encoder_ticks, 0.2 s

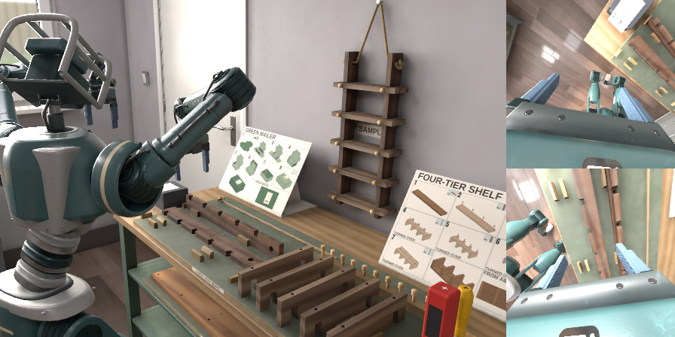R joints 142 35 -127 118 -59 66 -1, 394 -135 239, 12 5 -99, 90 -42 9, 90. L joints 148 46 -124 98 -52 98 -138, 408 254 356, 0 0 -100, 0 -100 0, 110. Torso joints 350. Base. Camera -692 -939 643, 84 46 -28, 48 -88 0
3667,2446,601,3386,1379,2804,2038,90,3737,2573,635,3161,1460,3158,480,110,350,0,0,2048

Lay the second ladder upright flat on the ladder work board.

3645,2484,601,3497,1203,2740,2365,90,3737,2574,635,3162,1459,3157,480,110,350,0,0,2048
